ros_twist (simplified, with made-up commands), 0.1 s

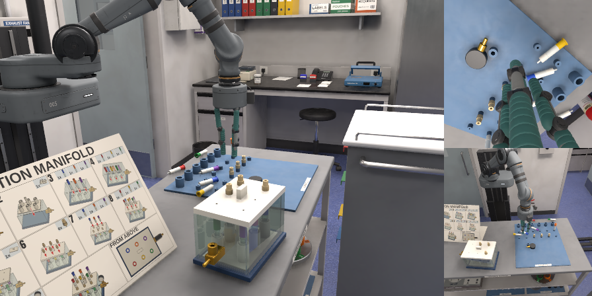R 537 268 134, 0 -1 -100, -16 -99 1, 30. Base. Camera 967 -756 509, -39 87 -31, 92 40 -3

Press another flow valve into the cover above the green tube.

twist: {linear: {x: -0.075, y: 0.185, z: -0.086}, angular: {x: 0.00, y: 0.00, z: 0.00}}
gripper: {position: 0.030}
cmd_vel: {linear: {x: 0.000, y: 0.000}, angular: {z: 0.00}}
